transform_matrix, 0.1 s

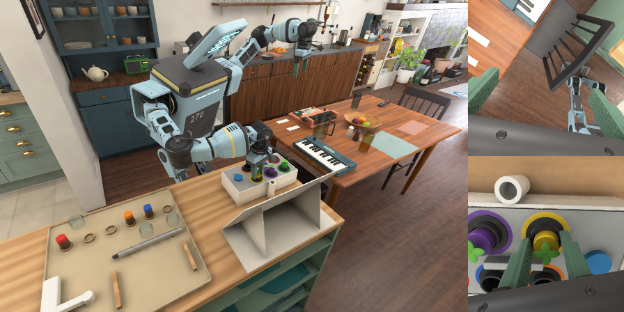R 530 -135 104, 0 0 -100, -17 -99 0, 35. L 425 440 389, 0 0 -100, 0 -100 0, 110. Base. Camera 899 -830 756, -47 66 -58, 81 59 1
right matrix: 0.986 -0.168 0.004 0.530 -0.168 -0.986 0.002 -0.135 0.004 -0.003 -1.000 0.104; gripper: 0.035
left matrix: 1.000 0.001 -0.001 0.425 0.001 -1.000 -0.003 0.440 -0.001 0.003 -1.000 0.389; gripper: 0.110
base: 0.000 0.000 0.000

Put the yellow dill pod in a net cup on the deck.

right matrix: 0.986 -0.168 0.003 0.530 -0.168 -0.986 0.002 -0.135 0.003 -0.002 -1.000 0.104; gripper: 0.046
